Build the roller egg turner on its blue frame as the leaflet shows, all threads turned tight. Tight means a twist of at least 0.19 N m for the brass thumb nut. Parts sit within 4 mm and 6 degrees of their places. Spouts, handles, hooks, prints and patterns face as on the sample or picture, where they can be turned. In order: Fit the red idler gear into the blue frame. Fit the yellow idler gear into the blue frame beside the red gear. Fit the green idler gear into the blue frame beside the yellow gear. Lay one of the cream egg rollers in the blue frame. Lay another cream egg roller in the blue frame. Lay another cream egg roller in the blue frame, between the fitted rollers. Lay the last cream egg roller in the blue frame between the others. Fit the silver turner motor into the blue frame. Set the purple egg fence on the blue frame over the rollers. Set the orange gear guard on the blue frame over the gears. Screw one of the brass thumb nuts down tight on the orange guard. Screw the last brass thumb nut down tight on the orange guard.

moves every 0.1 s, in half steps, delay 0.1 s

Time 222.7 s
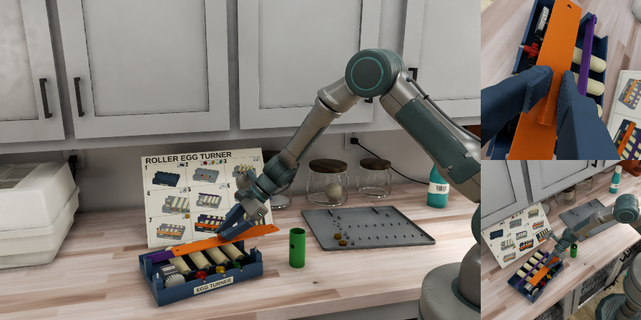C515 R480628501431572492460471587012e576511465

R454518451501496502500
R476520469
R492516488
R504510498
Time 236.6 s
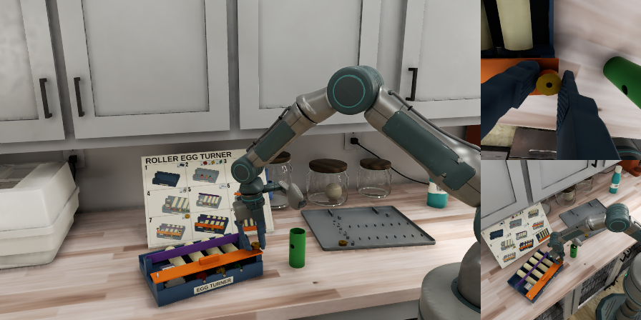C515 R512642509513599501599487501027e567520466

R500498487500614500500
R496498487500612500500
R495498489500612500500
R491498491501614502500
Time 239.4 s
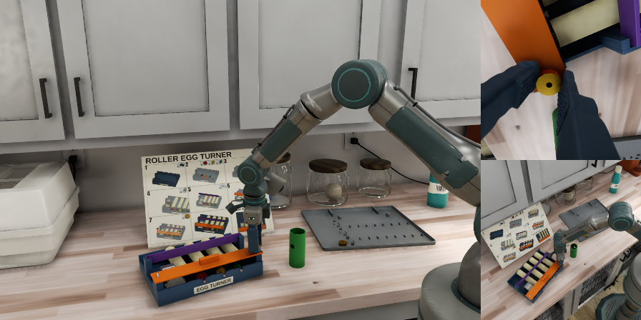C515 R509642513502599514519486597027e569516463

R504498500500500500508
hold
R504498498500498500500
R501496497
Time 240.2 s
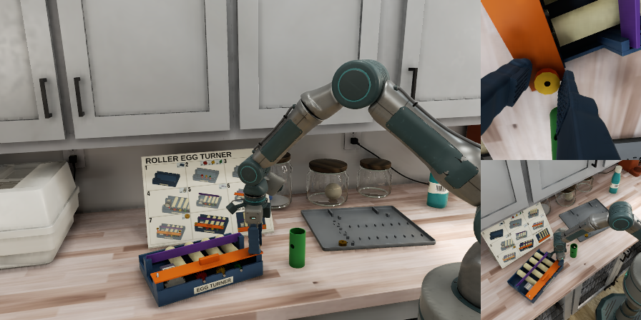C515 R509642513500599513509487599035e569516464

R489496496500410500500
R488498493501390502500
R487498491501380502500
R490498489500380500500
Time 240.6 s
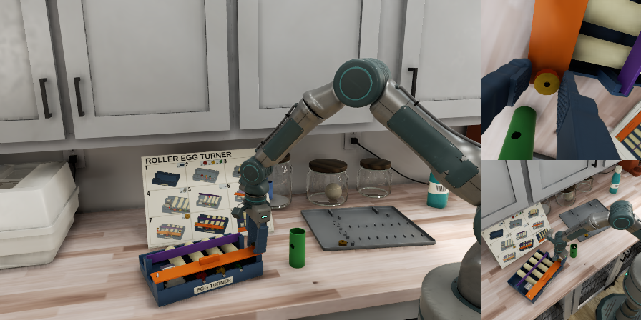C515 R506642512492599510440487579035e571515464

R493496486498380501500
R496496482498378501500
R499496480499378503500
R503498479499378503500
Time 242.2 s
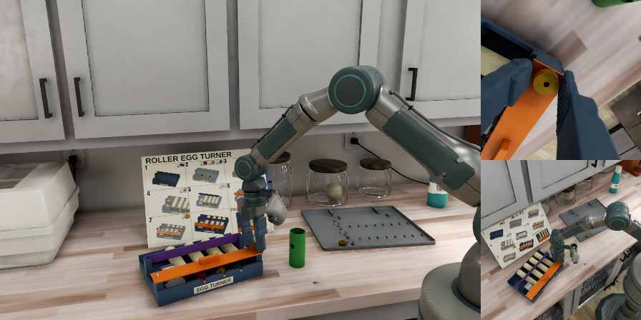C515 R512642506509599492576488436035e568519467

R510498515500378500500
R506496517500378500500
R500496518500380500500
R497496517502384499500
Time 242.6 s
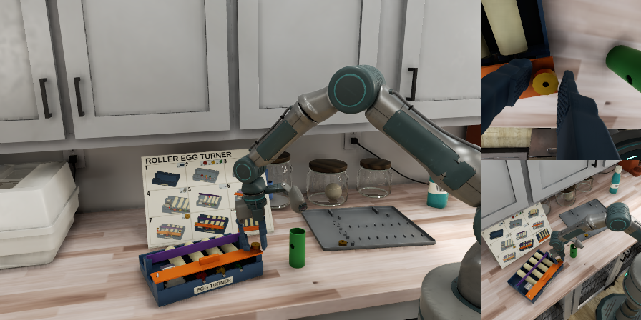C515 R513642510511599504595488527035e568519465

R495498512503400501500
R494498505501420502480
R496498500500454500500
R497496499
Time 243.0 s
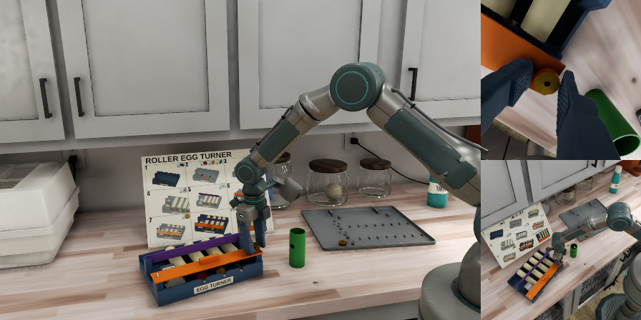C515 R511642512507599510567488574029e568517464

hold
R502496499501506502500
R505496497501528502500
R506496495501556502500
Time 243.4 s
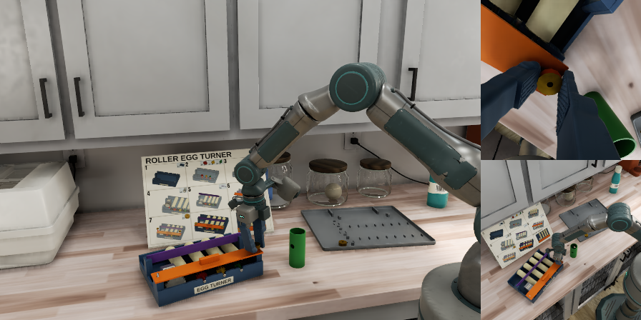C515 R511642512508599510570487571026e568518464

R509496491501584502500
R507496488501604502500
R506496486500614500500
R505496487500614500500
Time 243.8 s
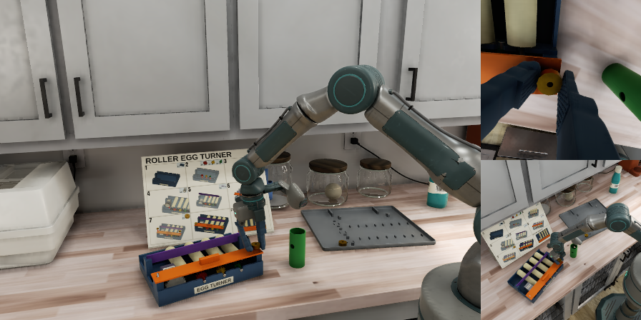C515 R512643510512599503597488520026e567519465

R502496486500614500500
R498496487500614500500
R497496488500614500500
R495496489500614500500
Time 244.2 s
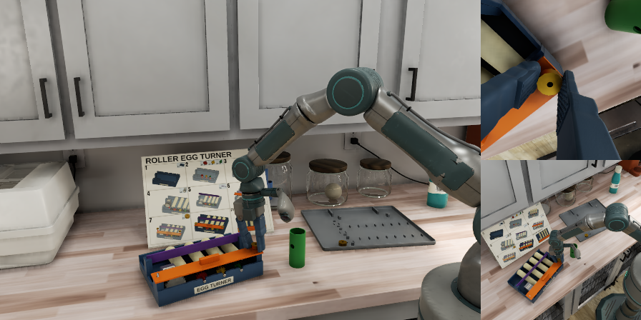C515 R511643507509599492575488435026e568520467

R494496492500614500500
R492496493500614500500
R491496495500614500500
R490496498500614500500
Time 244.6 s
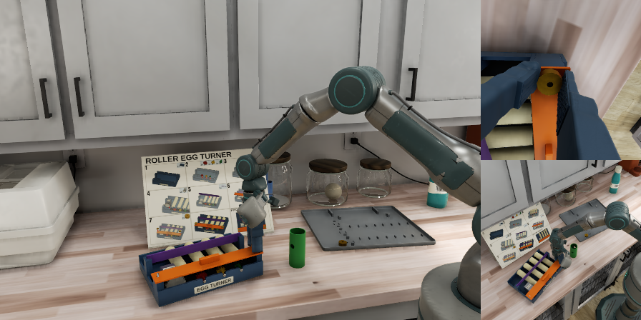C515 R508643505500599488504488401026e569519468

R492496502500614500500
R493496504500614500500
R494496505500612500500
R495496507500612500500
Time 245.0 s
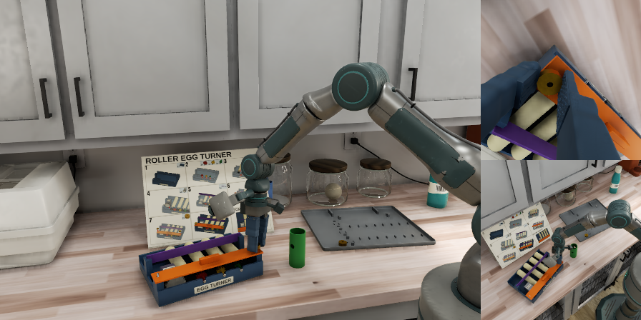C515 R506643507491599491431487429026e571517468

R497496508500614500500
R498496510500614500500
R501496511500614500500
R505496511500614500500
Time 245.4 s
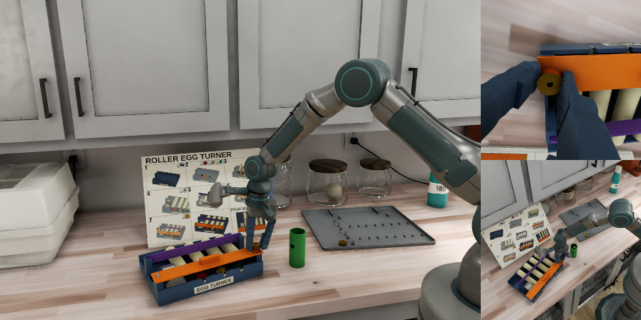C515 R505643509487599499401487492026e572515466

R507496510500614500500
R509496509500614500500
R511496508500614500500
R512496507500614500500
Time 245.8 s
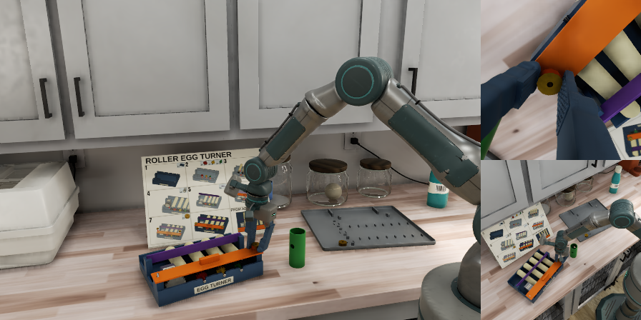C515 R506643512490599510434486573026e571515464

R515496504500614500500
R514496502500610500500
R513496500500596500500
R511496499500574500500
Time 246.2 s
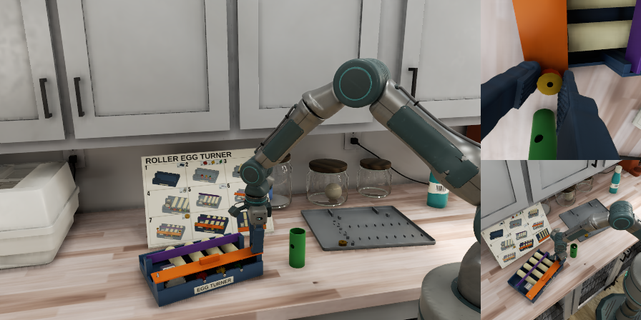C515 R509643513499599513503487599026e569516463

R506496499500542500500
R504496498500516500500
hold
hold
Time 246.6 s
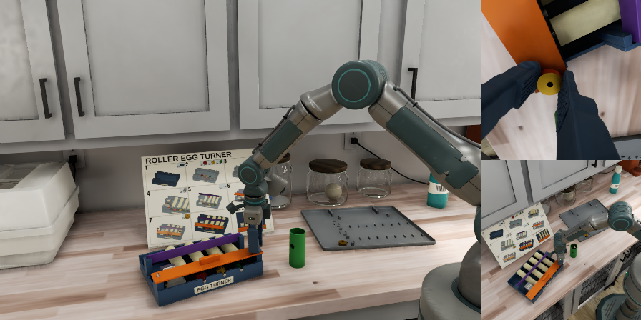C515 R509643513502599513522487597026e569516463

R502496499500500500510
hold
hold
hold
R504496498500498500500
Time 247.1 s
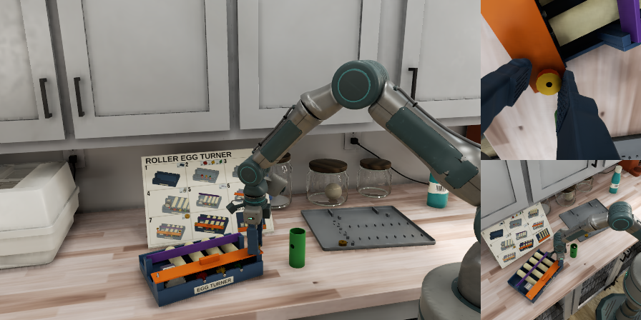C515 R509642513502599513523487597036e569516463

R503496501500496500500
R502494504500490500500
R500496504500468500500
R495496503500444500500
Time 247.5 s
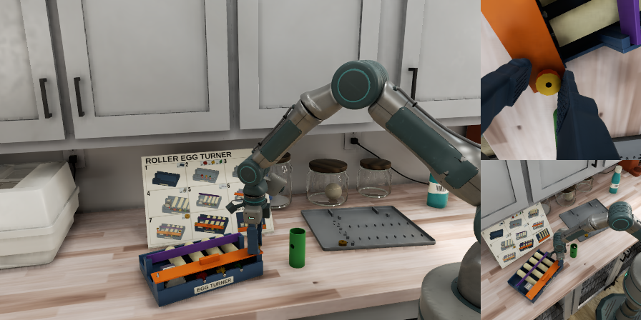C515 R509642513501599513517487598036e569516464

R491498500500416500500
R488496495499398503500
R489498492499388503500
R490496489501386502500
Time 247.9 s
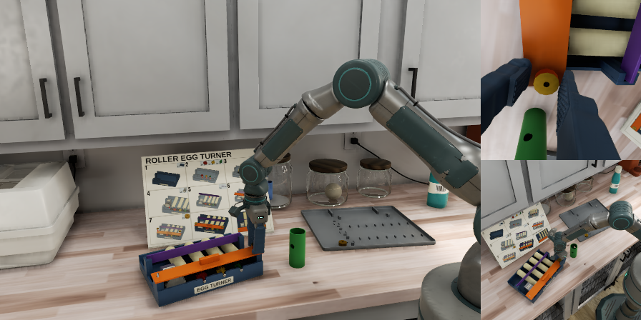C515 R506642513494599511457487589036e571515464

R491498486500386500500
R494496483500388500500
R496498482498388501500
R500496482499386503500
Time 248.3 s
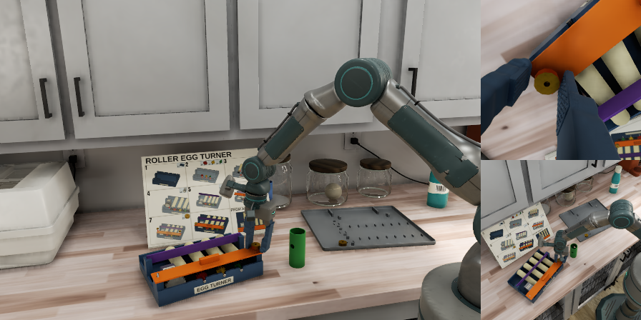C515 R504642511488599505409487539036e571515465

R505498482499386503500
R509496482498386501500
R512498483500386500500
R514498487500386500500
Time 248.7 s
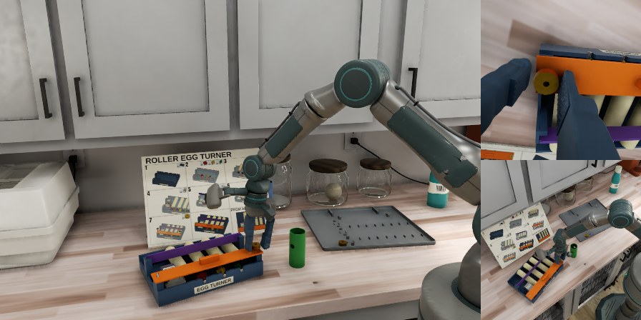C515 R505642507489599494413487452036e571516467

R516496488498388501500
R520496490498388501500
R522498494500386500500
R521498498500386500500
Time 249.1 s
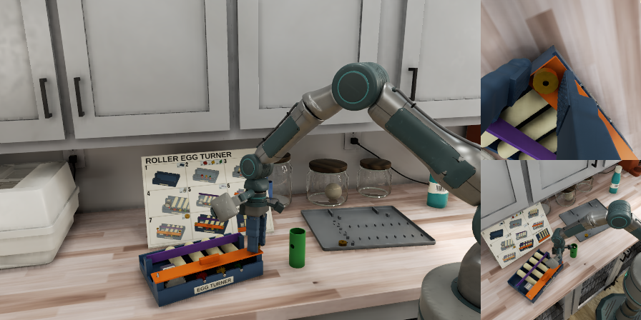C515 R507642505495599489466488407036e570518467

R521498501499388498500
R521496506499388498500
R518496509500388500500
R517496512500388500500
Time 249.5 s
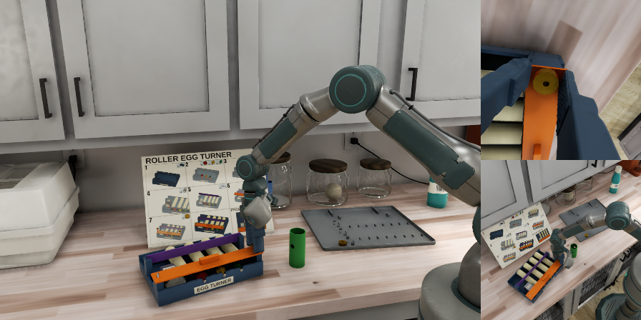C515 R511642505506599490553488416036e569519467

R513498514500386500500
R510498515502386499500
R507498514502388499500
R503496516502388499500
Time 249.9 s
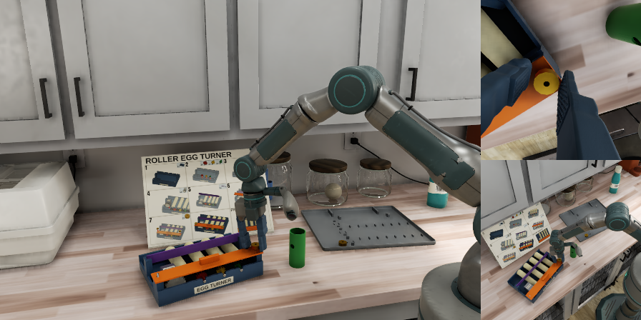C515 R513642508512599498597488481036e568519466

R502496517500388500500
R496496515500390500500
R495498512502406499500
R494498505503426501479
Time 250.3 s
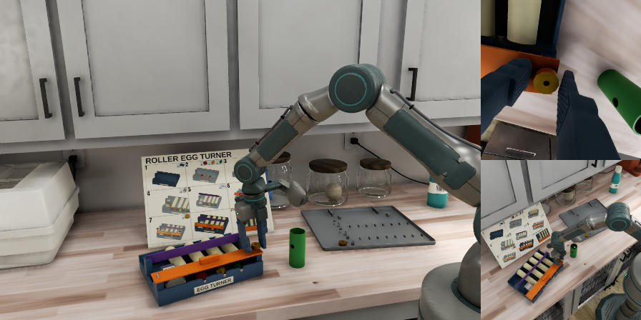C515 R512642512510599507582488556036e568518464

R496498500501458502500
R498496496
R501496497500498500500
R501496497500506500500
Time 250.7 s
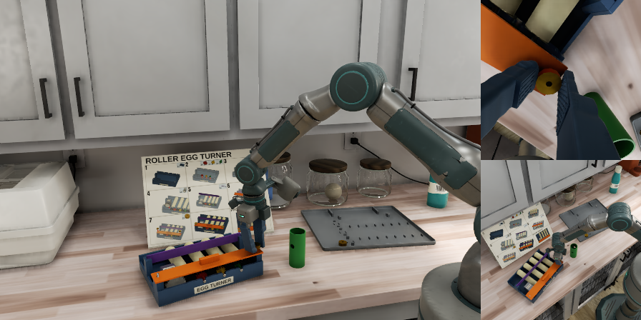C515 R511642512508599511565487575027e568517464

R505496496500528500500
R505496493500556500500
R508496489500584500500
R507496488501604502500
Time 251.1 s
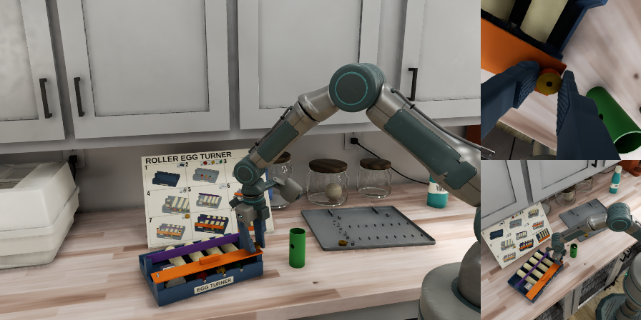C515 R512642511510599508582487556027e567518464

R506496486501614502500
R504496485500614500500
R499496485498614501500
R497496486500614500500
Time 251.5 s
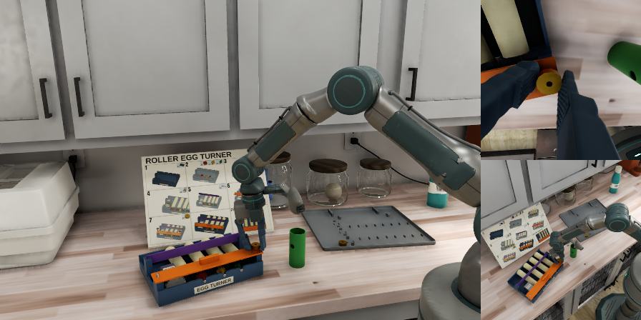C515 R512642508512599499597488480027e567520466

R496496487500614500500
R493496490500614500500
R491496491501614502500
R490496494501614502500
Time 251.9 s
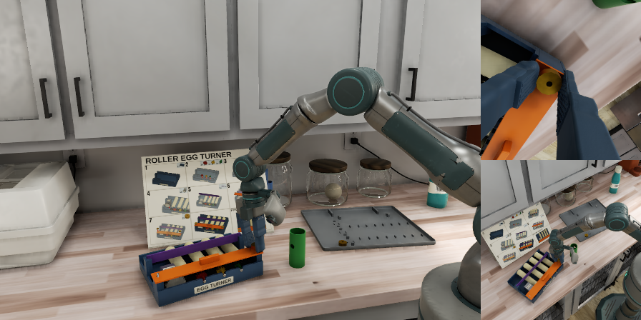C515 R510642506507599490552488416027e568520468

R489496496501614502500
R490496498501614502500
R490496503501612502500
R491496504501612502500
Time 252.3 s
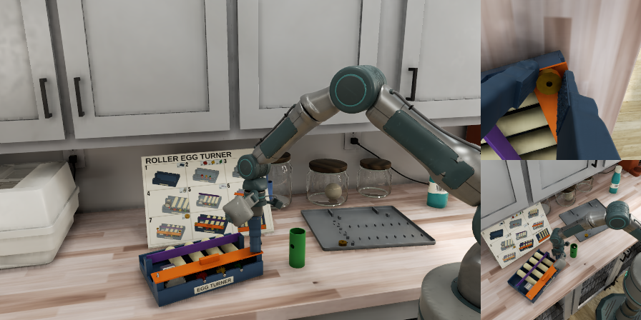C515 R507642505497599488474488404027e570518468

R493496508501614502500
R495496509500614500500
R496496511500614500500
R499496512502614499500
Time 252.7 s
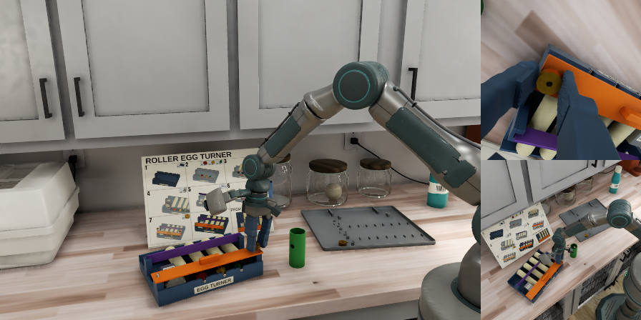C515 R505642507489599493418487445027e571517467

R503496512502612499500
R505496511502612499500
R508496512502614499500
R512496510500614500500
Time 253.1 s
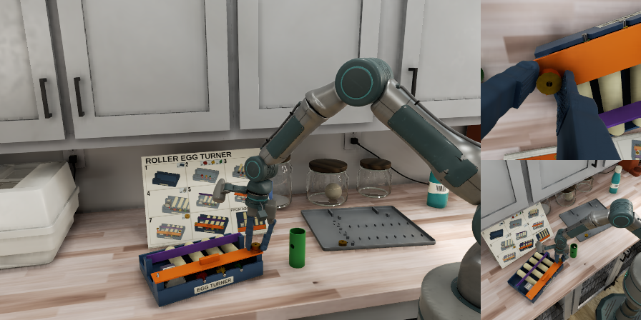C515 R505642510487599503403486522027e572515466

R512496507500614500500
R514496506499612498500
R515496504499612498500
R516496501499610498500
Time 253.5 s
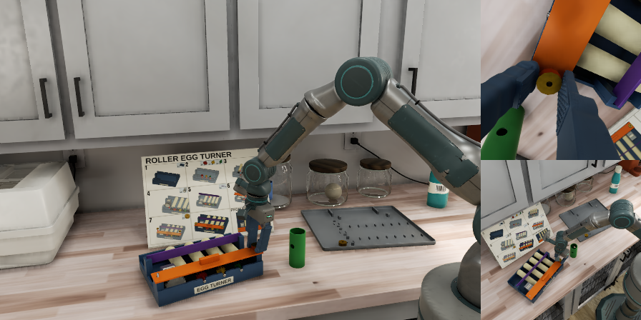C515 R507642513493599512459486590027e570515464

R515496499499596498500
R513496498499576498500
R507496496500546500500
hold
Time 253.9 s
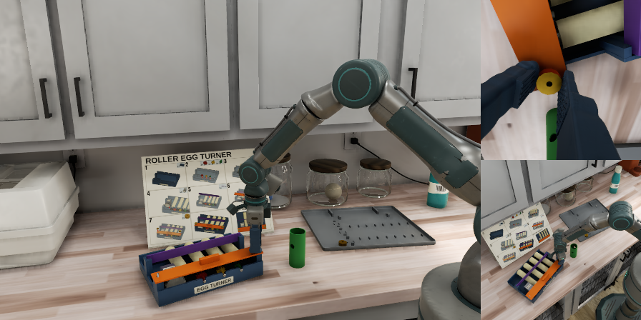C515 R509643513501599513513487598027e569516463

hold
hold
R504496498500504500510
R504496498500504500508
hold
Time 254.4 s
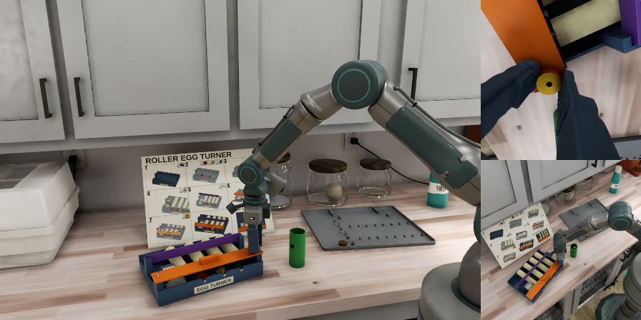C515 R509643513502599513520487597027e569516463

hold
R504490498
R504482498
R504464500500496500500
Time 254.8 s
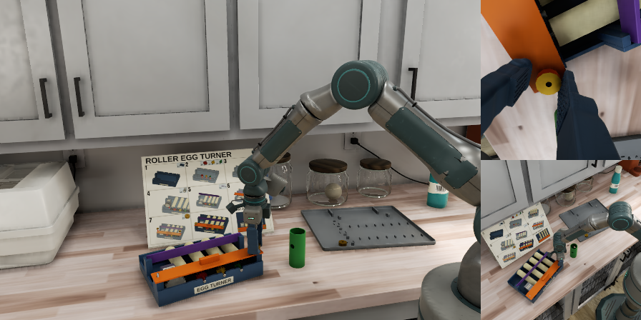C515 R509642513502599513522487597035e569516463

R508448503500490500500
R520446508498474496500
R534460515496450493500
R545474518496430491500
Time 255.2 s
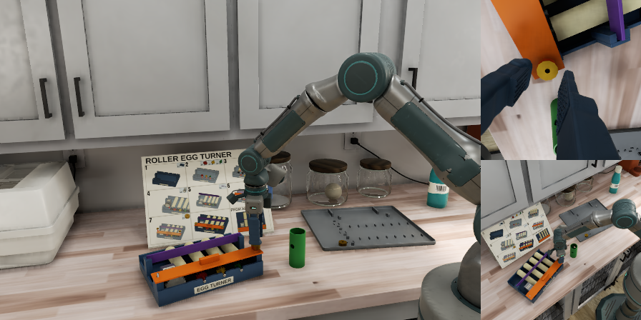C515 R510634513502599513514487598035e573512462

R550480520495422489500
R550480520495420489500
R550482520495418489500
R550482520496418491497
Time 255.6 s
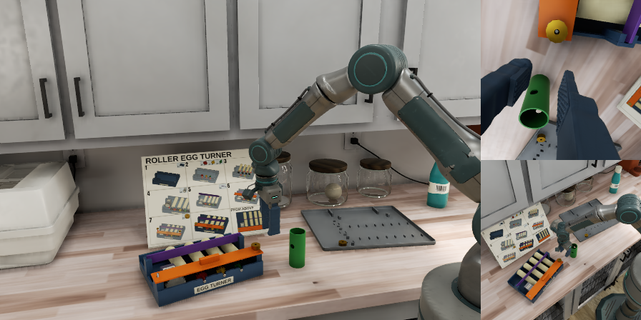C515 R520629518503599511461491592035e579508463

R550482520496418491500
R552486519493420490500
R550488520493420490500
R550490520494418492500
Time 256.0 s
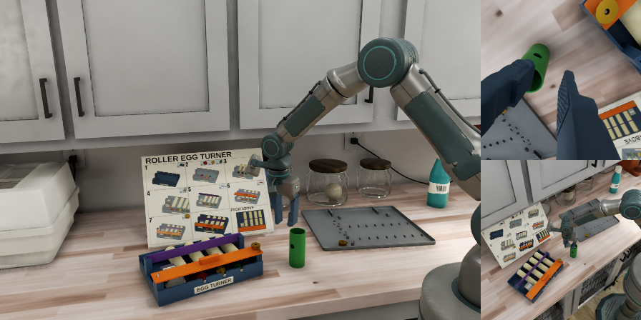C515 R530626522504599509416499555032e584505465

R550490520494418492500
R550492520494420492500
R550496520492420493500
R550500520492418493500
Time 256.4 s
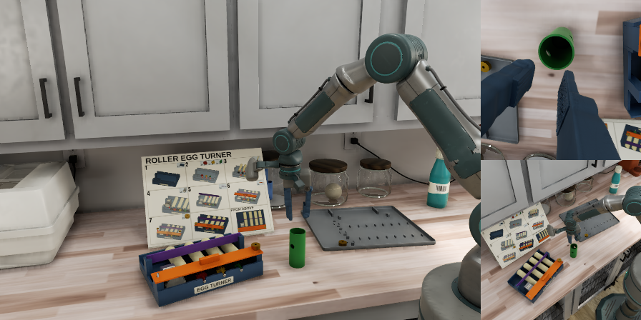C515 R541625527506600508400506492032e590502467

R550502520492418493500
R549502518492418493500
R550506520492420493500
R550510520492420493500
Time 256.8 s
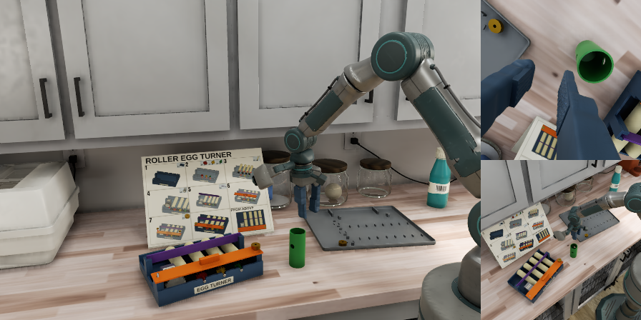C515 R551626531507600506422509438032e594502469

R550512520490418494500
R547514519490418494500
R547516519490420494500
R549518518490420494500
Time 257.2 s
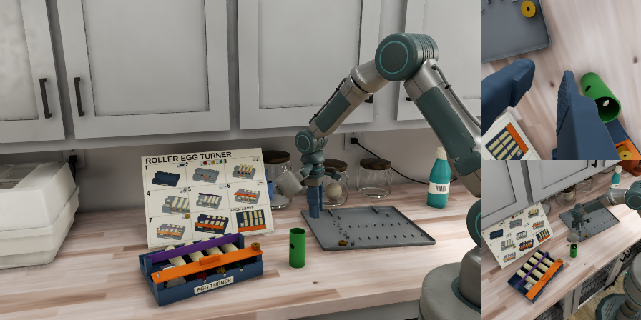C515 R560629535508600504470507405032e597503473

R550520520491418495500
R550524520491418495500
R549526518489418496500
R547528519489420496500
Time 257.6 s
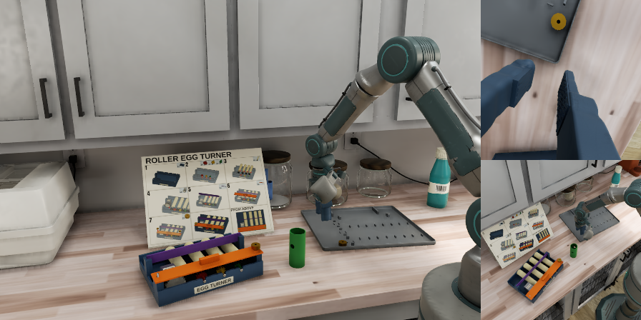C515 R569633539509599503521501402032e600504477

R548528521489420496500
R547530519491418495500
R549530518489418496500
R546530517489420496500
